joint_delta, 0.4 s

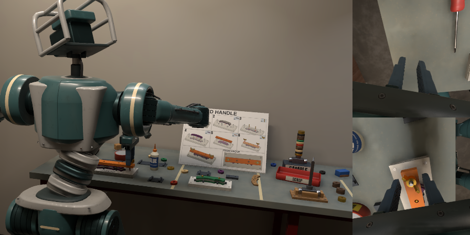R joints 77 35 -93 119 -105 86 -5, 355 -93 865, 1 0 -100, -100 0 -1, 40. L joints 55 54 -55 107 73 -100 25, 438 274 902, 0 -1 -100, -35 -94 1, 22. Torso joints 386. Base. Camera -1073 -529 1388, 96 16 -21, 17 -98 5

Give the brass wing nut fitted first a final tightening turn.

R519497516508526517491500 B500500500
